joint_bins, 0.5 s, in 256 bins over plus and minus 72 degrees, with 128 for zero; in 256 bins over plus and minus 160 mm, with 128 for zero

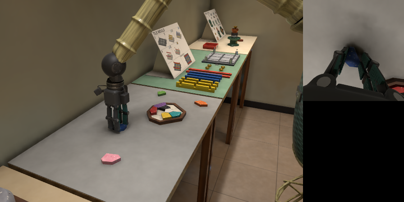R joints 123 1 25 92 -35 -40 51, 781 -16 27, 0 0 -100, -17 -99 0, 41. Torso joints 623. Camera 356 755 517, 32 -85 -42, -94 -34 -1

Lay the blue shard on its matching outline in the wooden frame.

130 134 134 132 118 124 107 83 128
